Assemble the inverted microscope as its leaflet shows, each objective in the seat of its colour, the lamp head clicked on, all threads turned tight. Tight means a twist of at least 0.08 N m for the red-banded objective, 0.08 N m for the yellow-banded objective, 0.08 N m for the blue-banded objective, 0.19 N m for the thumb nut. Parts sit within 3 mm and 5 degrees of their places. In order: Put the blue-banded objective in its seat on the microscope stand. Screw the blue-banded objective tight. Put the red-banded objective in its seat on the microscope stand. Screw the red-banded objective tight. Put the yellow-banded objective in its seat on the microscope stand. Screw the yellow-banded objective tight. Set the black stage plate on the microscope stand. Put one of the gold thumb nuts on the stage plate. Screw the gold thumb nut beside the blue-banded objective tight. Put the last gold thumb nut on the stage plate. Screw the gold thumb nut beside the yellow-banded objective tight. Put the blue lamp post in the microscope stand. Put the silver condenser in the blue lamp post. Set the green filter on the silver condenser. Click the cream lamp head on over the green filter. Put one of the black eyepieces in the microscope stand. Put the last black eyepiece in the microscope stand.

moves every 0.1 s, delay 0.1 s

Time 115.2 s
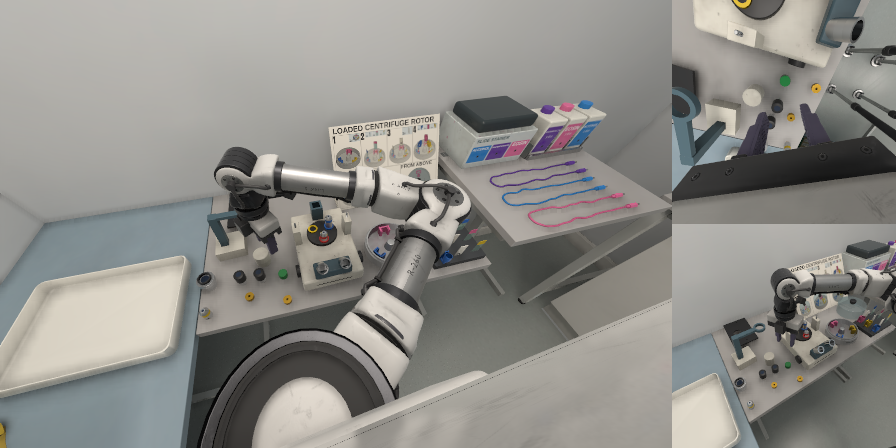C551 R450625338500600501573500432044e539577328 E483550

R455515470500476500500e455508521
R456516470500476500500
R456517471500477501500
R457521471500478501500
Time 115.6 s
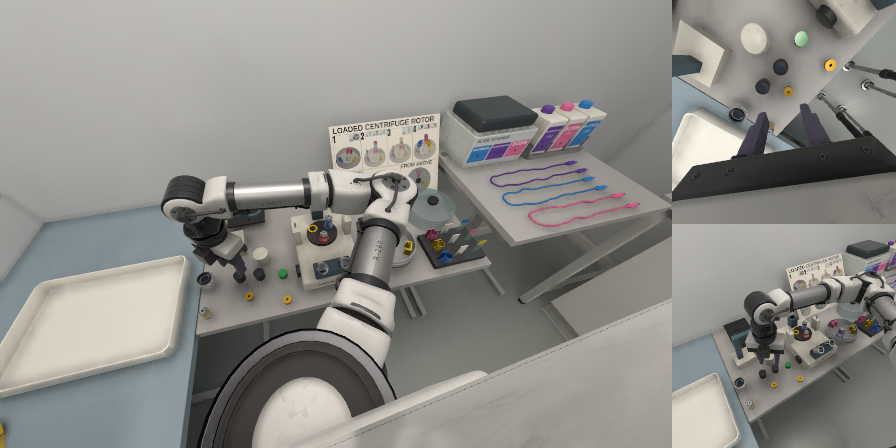C551 R430630324501600500593499463044e519580337 E483550

R458526473500479501500
R462529476499481501500
R472531482500485500500
R482529488500489500500
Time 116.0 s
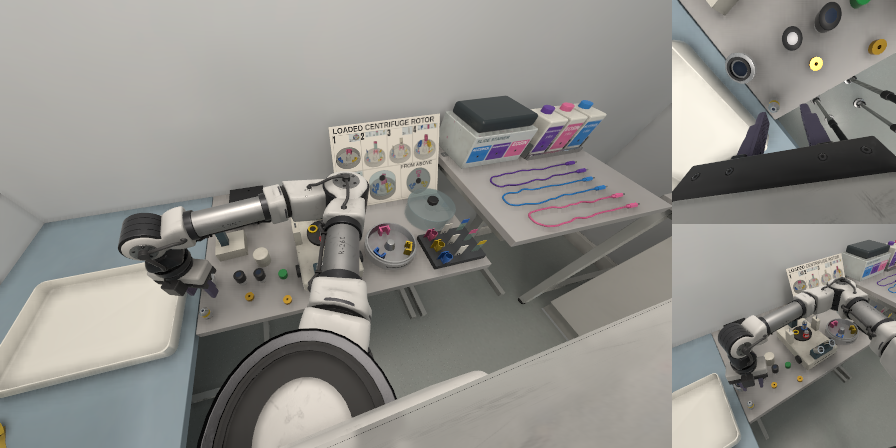C551 R413641312500600500600500494044e499584341 E483550

R490523494500493501500
R496516498500496501500e497513498
R499508499e500508499
R500502500
